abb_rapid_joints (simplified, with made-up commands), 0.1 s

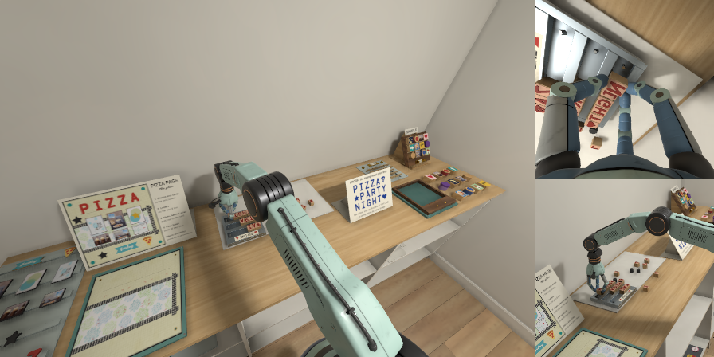R joints -10 62 50 2 62 10, 666 127 61, 1 5 -100, 100 -2 1, 19, tips 0 -34 146, 7 5 147, -8 5 146. Torso joints 311. Base. Camera 49 177 736, 73 -30 -62, -38 -93 0
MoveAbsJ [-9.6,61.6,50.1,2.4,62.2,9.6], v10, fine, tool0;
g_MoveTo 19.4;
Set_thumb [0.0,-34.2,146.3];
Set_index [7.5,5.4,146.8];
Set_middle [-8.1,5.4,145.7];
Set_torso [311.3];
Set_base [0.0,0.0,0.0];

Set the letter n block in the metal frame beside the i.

MoveAbsJ [-9.6,62.0,50.1,2.4,61.8,9.6], v30, fine, tool0;
g_MoveTo 4.9;
Set_thumb [0.0,-26.2,144.3];
Set_index [5.4,1.4,145.4];
Set_middle [-5.5,-0.3,143.8];
